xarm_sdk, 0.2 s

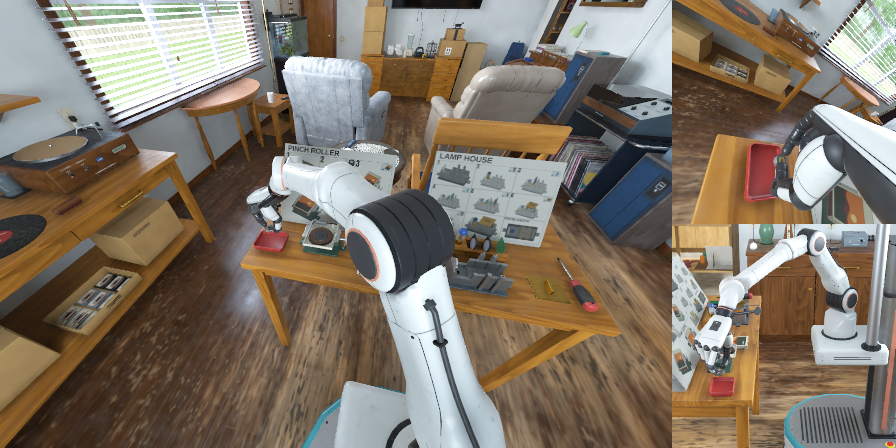R 560 534 75, 0 -1 -100, 44 90 -1, 6, tips 24 46 155, 25 82 157, 9 64 89, -14 61 79, -31 59 72. Camera 23 176 658, 71 15 -69, 21 -98 0
arm.set_servo_cartesian([559.6, 533.7, 75.3, -179.5, 0.3, 154.1])
arm.set_gripper_position(36)
arm.move_thumb(24.3, 46.2, 154.9)
arm.move_index(25.5, 82.5, 156.9)
arm.move_middle(9.2, 64.1, 89.1)
arm.move_ring(-14.0, 61.0, 79.0)
arm.move_little(-31.1, 59.2, 71.8)

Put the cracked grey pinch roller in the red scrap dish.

arm.set_servo_cartesian([558.8, 537.2, 58.0, -180.1, 0.2, 153.8])
arm.set_gripper_position(0)
arm.move_thumb(25.3, 53.1, 152.0)
arm.move_index(26.5, 76.3, 153.8)
arm.move_middle(9.2, 64.1, 89.0)
arm.move_ring(-14.2, 61.4, 78.7)
arm.move_little(-30.3, 58.7, 72.6)
